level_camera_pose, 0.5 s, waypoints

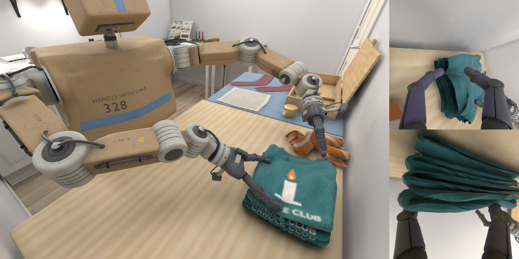R 198 388 315, 87 47 -15, 17 0 99, 126, tips 0 -75 146, 0 74 146. L 382 362 410, -8 50 -86, -52 -76 -40, 40, tips 0 28 146, 0 -28 146. Base. Camera 468, -1 57 82, 100 1 0
R550597329587547485517500599126t500500500i500500500 L595591352492550414448424460040t500500500i500500500 B500500500

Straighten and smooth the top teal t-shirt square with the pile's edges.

R549597329587547485517500599126i500499501 L596590353492550414448424460056t500508500i500492500
